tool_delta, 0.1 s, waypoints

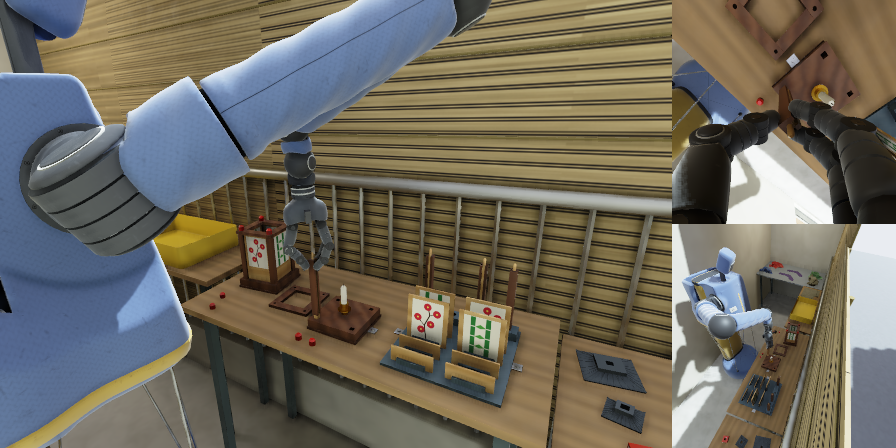R -83 402 917, 4 100 0, 97 -4 23, 7, tips 0 -15 176, 15 14 178, -15 14 177. Base. Camera 595, -1 31 95, 100 4 0

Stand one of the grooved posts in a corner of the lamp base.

R500500514500500500493t500525486i500479490m500478490 B500501500
